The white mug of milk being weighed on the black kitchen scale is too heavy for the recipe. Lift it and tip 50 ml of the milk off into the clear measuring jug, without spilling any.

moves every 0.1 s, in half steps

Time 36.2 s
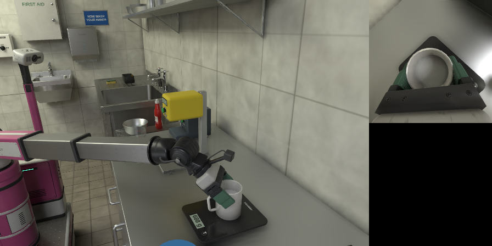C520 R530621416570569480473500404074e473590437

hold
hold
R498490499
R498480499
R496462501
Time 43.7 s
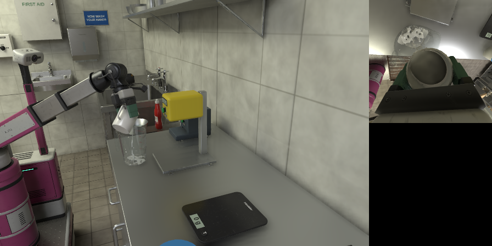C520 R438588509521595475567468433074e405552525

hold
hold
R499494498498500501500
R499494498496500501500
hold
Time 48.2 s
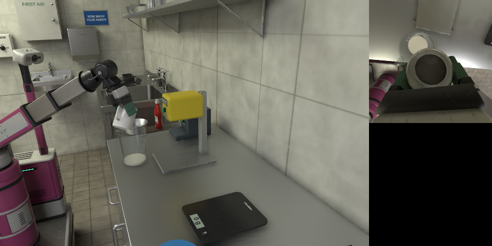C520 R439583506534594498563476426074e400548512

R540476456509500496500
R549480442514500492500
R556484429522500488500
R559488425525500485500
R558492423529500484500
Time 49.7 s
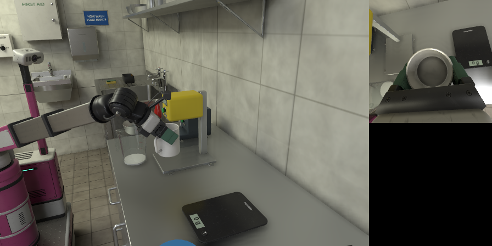C520 R486587452568569525534500406074e431560452

R567514441500536500500
R565518441500536500500
R564518444500536500500
R566520443500536500500
R569522440498536501500
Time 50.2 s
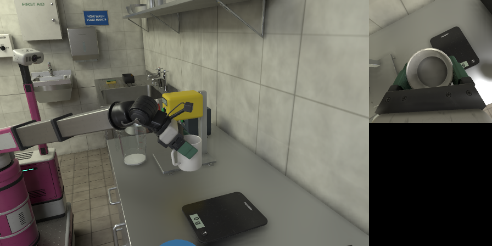C520 R504593437572569503503501400074e446565448

R572528437498534501500
R575530439499532498500
R573538441499526498500
R568548445500522500500
R554554453498516501500
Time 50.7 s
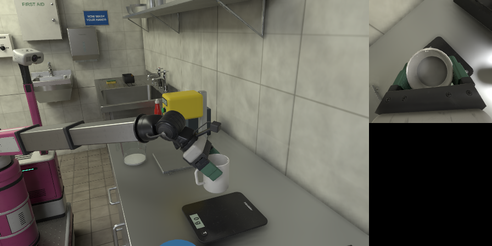C520 R523603421571569484477500403074e466575441

R540556465498510501500
R524552479
R513544488
R505534495
R501526496
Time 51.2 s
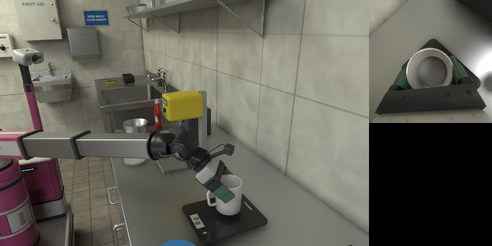C520 R530617416570569480473500404074e473587437

R498518499
R498512499
R498504501
hold
hold
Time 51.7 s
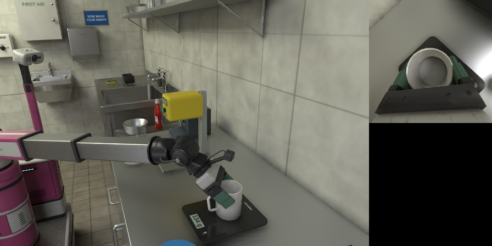C520 R530621416570569480473500404074e473590437

hold
R498498499502500499520
hold
hold
hold
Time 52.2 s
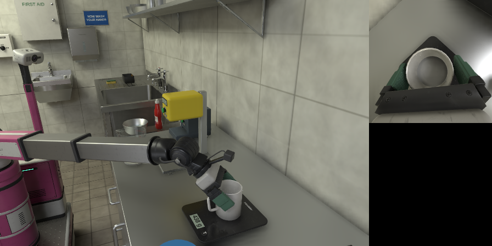C520 R530621416570569481473500404094e473590437

hold
R494492502
R488486503
R477474506
R467462507
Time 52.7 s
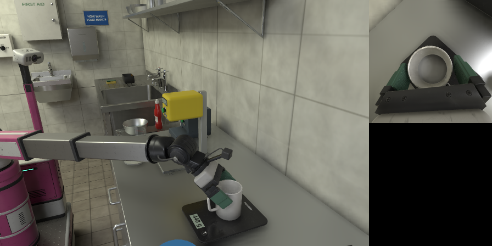C520 R528619416570569481473500404094e471588438

R455448510
R447436512
R444430515
R448432514
R456440512
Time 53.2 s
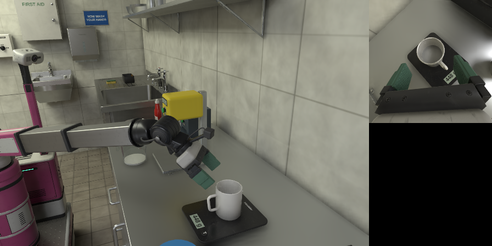C520 R515604420570569481473500404094e459575441

R465454507
R474466505
R484478502
R492488500
hold
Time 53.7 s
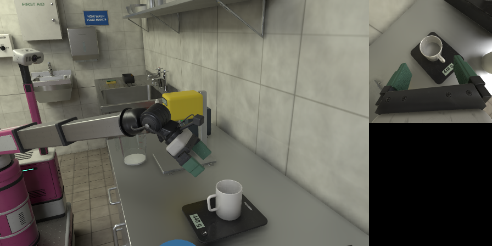C520 R510596422570569481473500404094e454568443

hold
hold
hold
hold
hold
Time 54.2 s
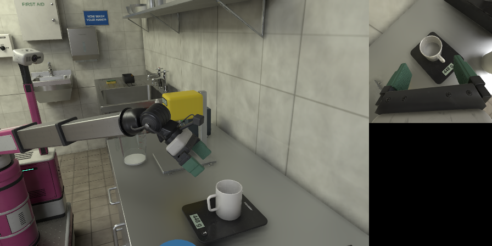C520 R510596421570569481473500404094e454568443

hold
hold
hold
hold
hold
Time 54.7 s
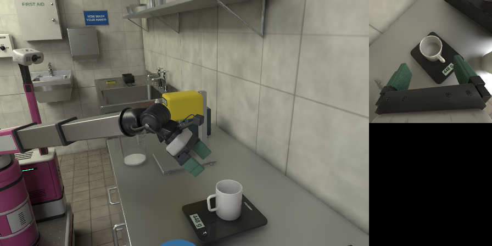C520 R510596421570569481473500404094e454568443

hold
hold
hold
hold
hold
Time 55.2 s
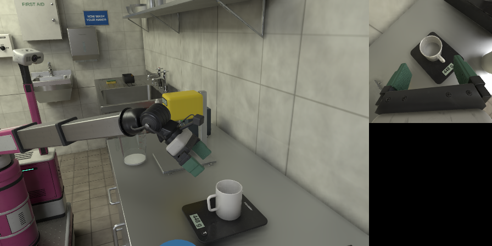C520 R510596421570569481473500404094e454568443

done
